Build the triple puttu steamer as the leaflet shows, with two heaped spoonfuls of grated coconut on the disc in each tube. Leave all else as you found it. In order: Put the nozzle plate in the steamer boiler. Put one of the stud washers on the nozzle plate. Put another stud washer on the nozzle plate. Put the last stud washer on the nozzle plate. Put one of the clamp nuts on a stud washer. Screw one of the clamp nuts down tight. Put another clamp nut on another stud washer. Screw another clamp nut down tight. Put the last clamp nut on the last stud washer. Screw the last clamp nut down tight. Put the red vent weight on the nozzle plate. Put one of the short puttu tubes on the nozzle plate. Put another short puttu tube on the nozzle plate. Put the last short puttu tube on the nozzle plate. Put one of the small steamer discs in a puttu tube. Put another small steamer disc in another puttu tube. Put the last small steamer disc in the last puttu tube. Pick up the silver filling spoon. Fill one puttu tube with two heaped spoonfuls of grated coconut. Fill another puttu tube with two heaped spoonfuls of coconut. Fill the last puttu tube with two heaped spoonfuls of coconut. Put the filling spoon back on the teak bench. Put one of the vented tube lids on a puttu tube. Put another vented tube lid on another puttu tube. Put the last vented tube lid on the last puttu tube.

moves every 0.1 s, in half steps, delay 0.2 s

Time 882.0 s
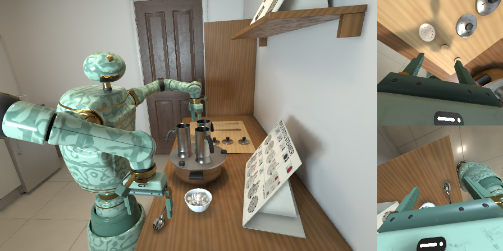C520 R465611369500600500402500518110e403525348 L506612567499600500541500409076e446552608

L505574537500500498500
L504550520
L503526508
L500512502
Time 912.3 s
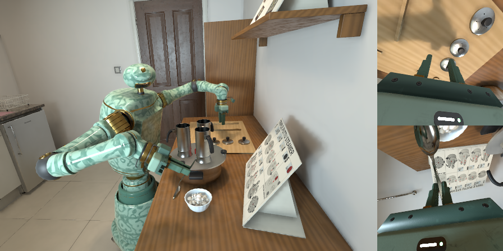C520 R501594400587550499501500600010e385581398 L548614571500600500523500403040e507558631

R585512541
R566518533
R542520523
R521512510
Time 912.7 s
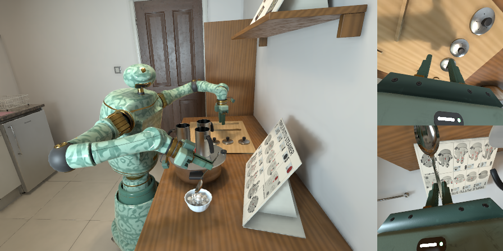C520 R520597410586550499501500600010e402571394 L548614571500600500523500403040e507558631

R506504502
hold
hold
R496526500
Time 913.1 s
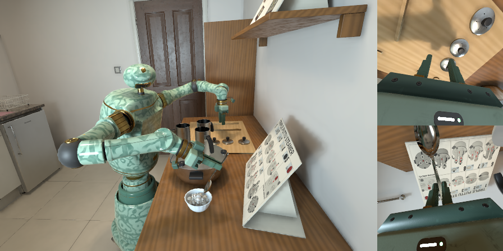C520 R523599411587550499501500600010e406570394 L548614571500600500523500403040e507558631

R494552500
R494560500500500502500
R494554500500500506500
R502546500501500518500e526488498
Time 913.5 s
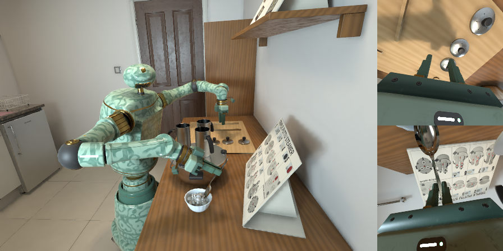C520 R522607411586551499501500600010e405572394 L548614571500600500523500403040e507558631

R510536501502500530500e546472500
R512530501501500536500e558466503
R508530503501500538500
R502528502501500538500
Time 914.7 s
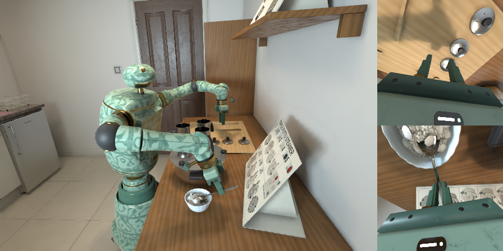C520 R524628411531595499501500600010e438558400 L548614571500600500523500403040e507558631

R506508500500500528500e556496529
R506510500500500530500
R508510501499500532500
R506508502501500534500
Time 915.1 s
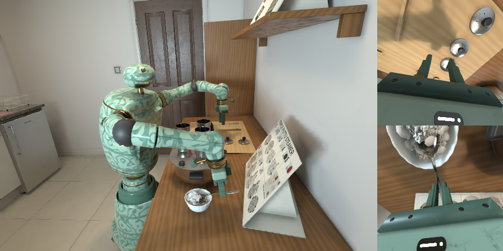C520 R526630411510600500502500600010e450558406 L548614571500600500523500403040e507558631

R502504502501498534500
R498498504510498531500e560522547
R496490504514500523500
R496478500499500510500e517502515
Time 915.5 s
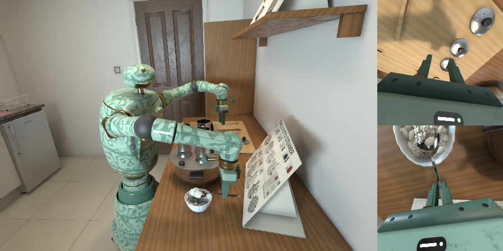C520 R526631411485599503501497600010e464560417 L548614571500600500523500403040e507558631

R498464498480500496500e487480491
R500456498485500487500
R500460500501500484500
R500476500
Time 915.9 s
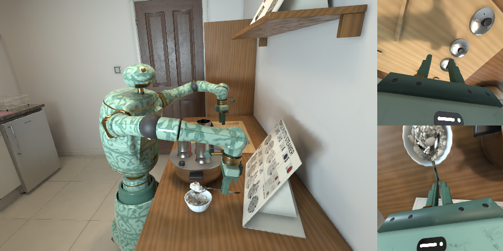C520 R526625411485599497501503600010e463558416 L548614571500600500523500403040e507558631

R498490500502500496500
hold
hold
hold
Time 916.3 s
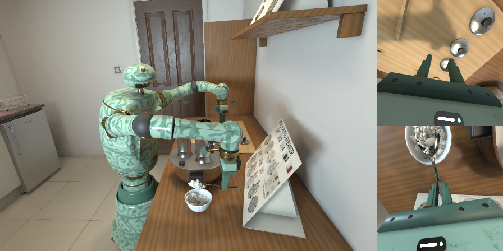C520 R526622411490599500501500600010e460557414 L548614571500600500523500403040e507558631

R500478504
R499452508
R501424514500498500500
R502406520500494500500
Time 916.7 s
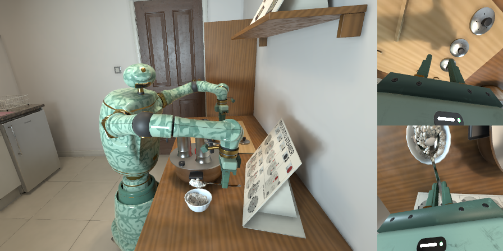C520 R526615412490599500501500600010e460554415 L548614571500600500523500403040e507558631

R503398532500490500500
R504398546500484498500
R507402561502480496500
R508410573502476496500
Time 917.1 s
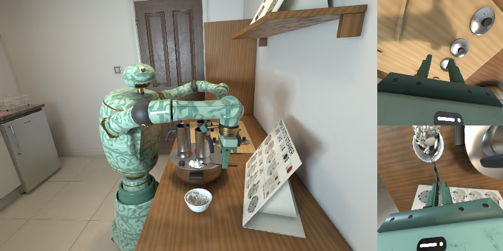C520 R528594419491600499492501600010e460544420 L548614571500600500523500403040e507558631

R509420583500474498500
R509430591500472496500
R508440599502468496500
R506450603502466496500
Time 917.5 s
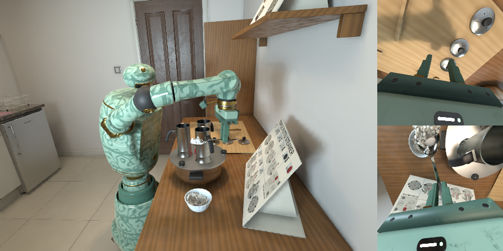C520 R530579435494600498475501597010e462534428 L548614571500600500523500403040e507558631

R506460607502466496500
R503468611502464494500
R502480606504464494500
R501492594504468496500
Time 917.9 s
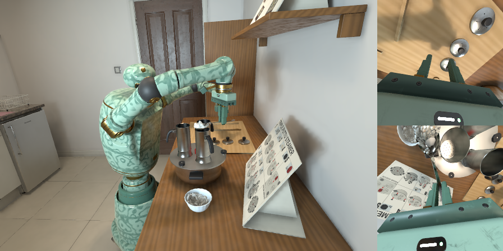C520 R531571458497600498451501587010e465529438 L548614571500600500523500403040e507558631

R500504572502476498500
R500512548502486498500
R498510524502494498500
hold
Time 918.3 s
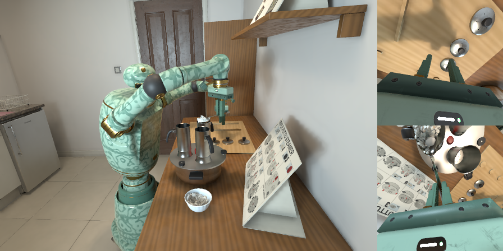C520 R532571474500600500436500577010e467529443 L548614571500600500523500403040e507558631

hold
hold
hold
hold
hold
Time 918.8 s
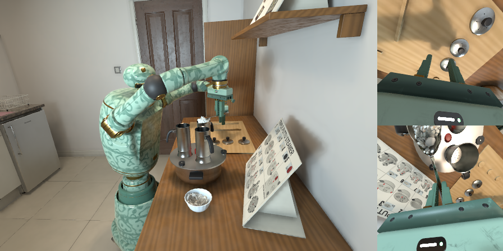C520 R532572474500600500436500577010e468529443 L548614571500600500523500403040e507558631

R499492492511500487500
R499486484520500474500
R495478482526500470500
R493476489526500470500
R491476493524500470500
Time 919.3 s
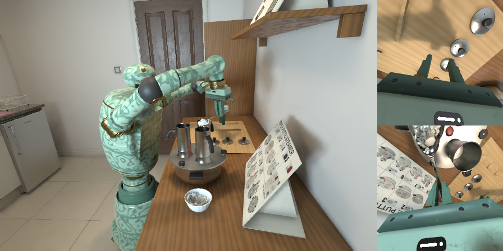C520 R531569472518597515435500576010e462531431 L548614571500600500523500403040e507558631

R489476493524500470500
R487476489526500470500
R487480487526500470500
R485482485526500470500
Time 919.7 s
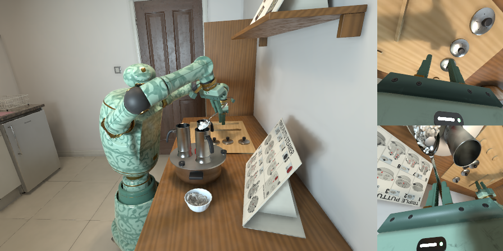C520 R530564471536588530435501576010e452538416 L548614571500600500523500403040e507558631

R481484484524500472500
R479484482524500470500
R479486482526500470500
R478488480526500470500
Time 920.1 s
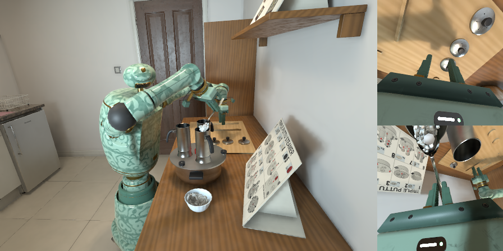C520 R526561467556568547436501577010e441549405 L548614571500600500523500403040e507558631

R476490478524500470500
R474490478524500470500
R474492478526500470500
R474496478526500470500
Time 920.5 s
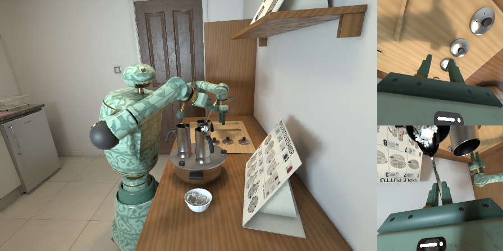C520 R520559463569544558436500577010e427560397 L548614571500600500523500403040e507558631

R476498478522500472500
R483498485514500481500
hold
hold
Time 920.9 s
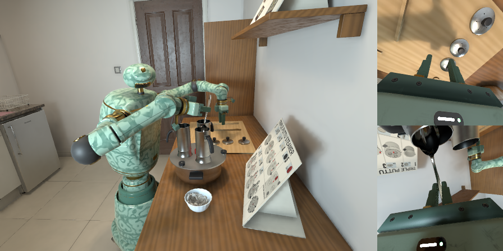C520 R516558459574524562436500577010e414569394 L548614571500600500523500403040e507558631

R502496502
R507476509493500509500
R517456517487498517500e556456508
R524442524482498523500
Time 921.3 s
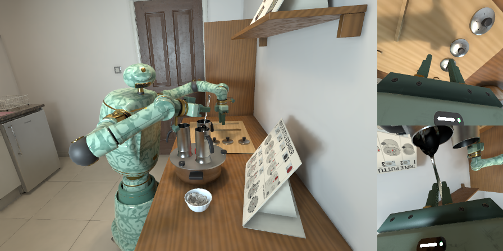C520 R517555460573529562435500576010e417567394 L548614571500600500523500403040e507558631

R523440518480502522500
R514452475487518517500
R506472426493534507500
R503508392498544502500
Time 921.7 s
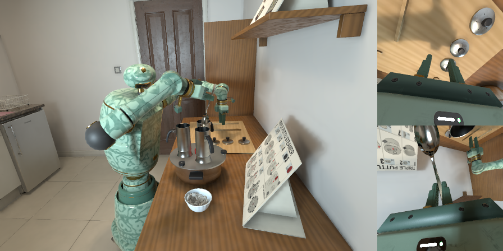C520 R522545461570545555439500579010e428555398 L548614572500600500523500403040e507558631

R504540380500548502500
R503564386500546504500
R502578394498542504500
R500590404498538504500
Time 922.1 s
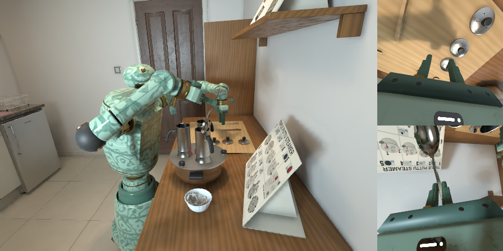C520 R523552437583547529468500595010e418559396 L548614571500600500523500403040e507558631

R499598414498534502500
R500606428500528502500
R499610442500524502500
R497614458498518502500
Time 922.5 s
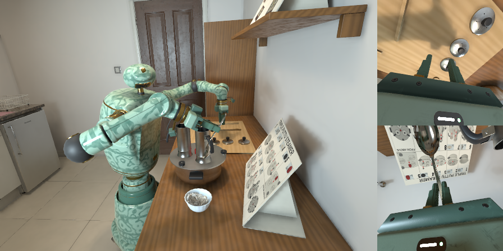C520 R523576417587549506494500600010e410567394 L548614571500600500523500403040e507558631

R498608472498512502500
R497586484
R497558492
R498528498
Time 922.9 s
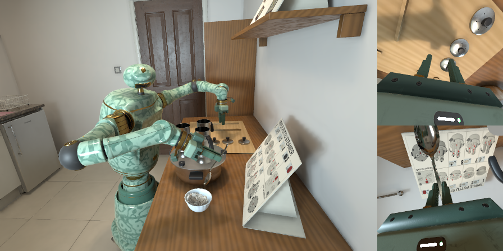C520 R523596412587549499501500600010e406573394 L548614571500600500523500403040e507558631

R498510500
hold
hold
R498524496
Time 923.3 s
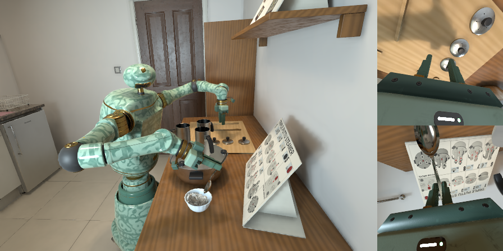C520 R523599411587550499501500600010e405573394 L548614571500600500523500403040e507558631

R495552492
R493562489500502502500
R493554491499502508500e502500498
R499544492500500520500e520490498
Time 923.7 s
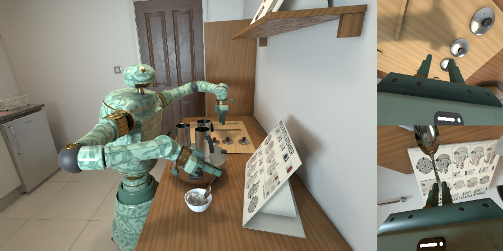C520 R522607410587550499501500600010e404575394 L548614571500600500523500403040e507558631

R507534491502500530500e540490499
R511532493501500536500e552492500
R508530495501500538500e552486500
R506528496501500536500
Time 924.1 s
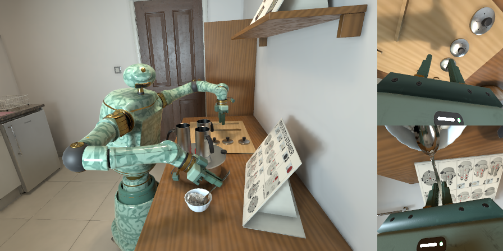C520 R523616408575566499502500600010e411573394 L548614571500600500523500403040e507558631

R504528498501500536500
R506528500501500538500
R506528502501500538500
R504526502501500536500
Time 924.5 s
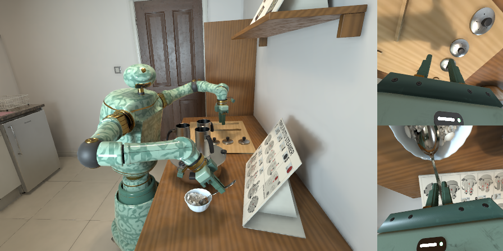C520 R525623407551586499501500600010e424570395 L548614571500600500523500403040e507558631

R498520502501500534500
R496514502500500530500
R498512502500500528500
R502510502500500528500
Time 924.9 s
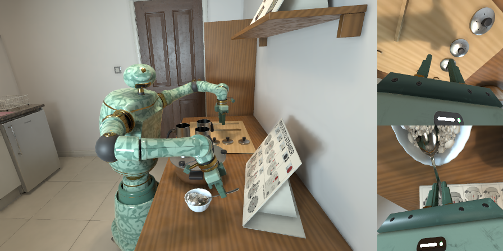C520 R525628407529596500502500600010e436567398 L548614571500600500523500403040e507558631

R504510502500500530500
R504510504501500532500
R504510506501498532500
R503510510499498534500
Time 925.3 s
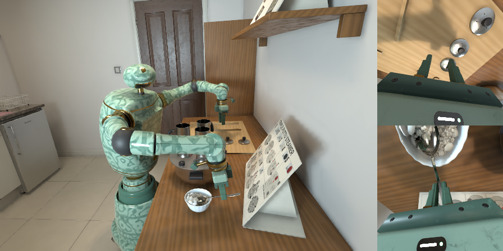C520 R526631407507600500502500600010e449565404 L548614571500600500523500403040e507558631

R501506512501500534500
R499498518510500531500
R494488520512500523500
R497474512497500510500
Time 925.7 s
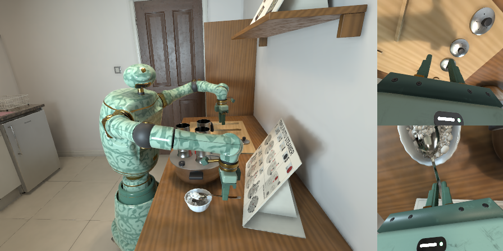C520 R526631410483598504501496600010e463565415 L548614571500600500523500403040e507558631

R500462502480500496500
R500458500487500487500
R500460500501500484500
R500476498507500489500
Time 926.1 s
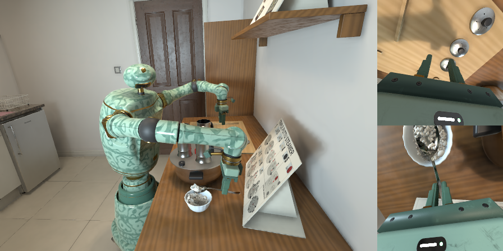C520 R526624411487599498501503600010e463560415 L548614571500600500523500403040e507558631

R500490500
hold
hold
hold
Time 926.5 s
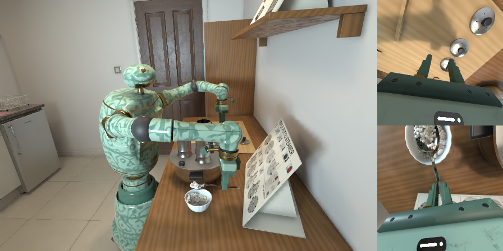C520 R526622411490600500501500600010e460559413 L548614571500600500523500403040e507558631

R498480502
R498456506500498500500
R497428510
R497410514500496500500
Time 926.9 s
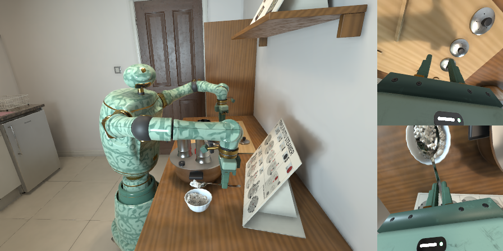C520 R526616412490600500501500600010e459557413 L548614571500600500523500403040e507558631

R496400526500492500500
R493398538500486500500
R490400551500480500500
R489410561500476498500
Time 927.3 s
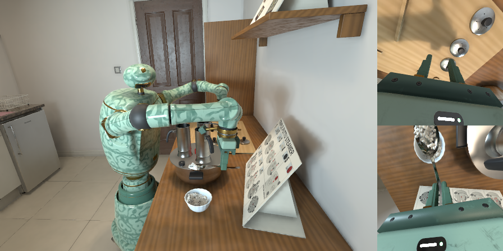C520 R526597416491600499495500600010e458546417 L548614571500600500523500403040e507558631

R486420573502472498500
R481428583502470498500
R479440591500466498500
R476450596500464496500
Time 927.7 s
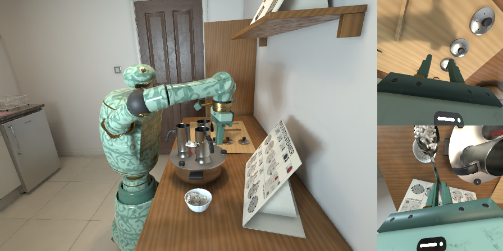C520 R523580431493600498476500597010e456536421 L548614571500600500523500403040e507558631

R474462598502464498500
R472470596504464498500
R470478596504464498500
R466486596502464498500
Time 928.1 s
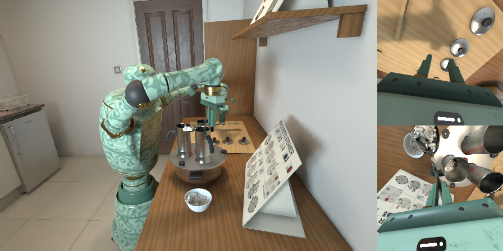C520 R517571454496600497448500585010e455530425 L548614571500600500523500403040e507558631

R466492594502464498500e503484518
R465496591504462496500
R463500589504462498500
R463506587504464498500
